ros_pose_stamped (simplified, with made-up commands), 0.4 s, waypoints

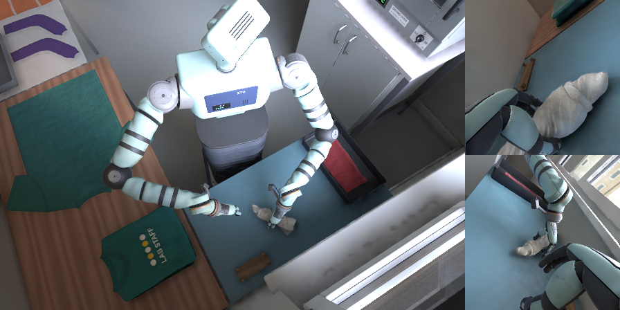R 431 -92 128, 0 0 -100, 34 94 0, 52, tips 13 7 104, 18 72 105, 4 72 106. L 489 89 16, 0 0 -100, -81 59 0, 45, tips 12 -14 105, 18 -87 105, 3 -55 106. Base. Camera 598 -80 1258, -33 4 -94, 21 98 -3
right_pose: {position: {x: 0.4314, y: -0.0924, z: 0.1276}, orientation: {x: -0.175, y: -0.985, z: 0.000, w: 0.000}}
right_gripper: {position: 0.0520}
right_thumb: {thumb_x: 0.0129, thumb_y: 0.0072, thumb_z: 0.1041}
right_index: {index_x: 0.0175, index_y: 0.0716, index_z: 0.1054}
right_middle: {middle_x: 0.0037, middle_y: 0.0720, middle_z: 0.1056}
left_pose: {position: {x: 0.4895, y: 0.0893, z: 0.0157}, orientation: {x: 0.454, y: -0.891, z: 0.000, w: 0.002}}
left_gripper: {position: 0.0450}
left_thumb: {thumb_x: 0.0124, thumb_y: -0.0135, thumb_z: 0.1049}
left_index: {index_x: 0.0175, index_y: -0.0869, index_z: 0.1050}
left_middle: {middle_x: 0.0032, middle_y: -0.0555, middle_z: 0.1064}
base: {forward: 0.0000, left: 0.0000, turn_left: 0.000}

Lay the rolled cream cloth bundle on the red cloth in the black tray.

right_pose: {position: {x: 0.4321, y: -0.0924, z: 0.1280}, orientation: {x: -0.182, y: -0.983, z: 0.000, w: 0.002}}
right_gripper: {position: 0.0513}
right_thumb: {thumb_x: 0.0128, thumb_y: 0.0070, thumb_z: 0.1041}
right_index: {index_x: 0.0175, index_y: 0.0721, index_z: 0.1055}
right_middle: {middle_x: 0.0037, middle_y: 0.0721, middle_z: 0.1056}
left_pose: {position: {x: 0.4890, y: 0.0891, z: 0.0314}, orientation: {x: 0.457, y: -0.889, z: 0.003, w: 0.002}}
left_gripper: {position: 0.0284}
left_thumb: {thumb_x: 0.0125, thumb_y: -0.0189, thumb_z: 0.1049}
left_index: {index_x: 0.0175, index_y: -0.0870, index_z: 0.1051}
left_middle: {middle_x: 0.0030, middle_y: -0.0456, middle_z: 0.1058}
base: {forward: 0.0000, left: -0.0002, turn_left: 0.000}
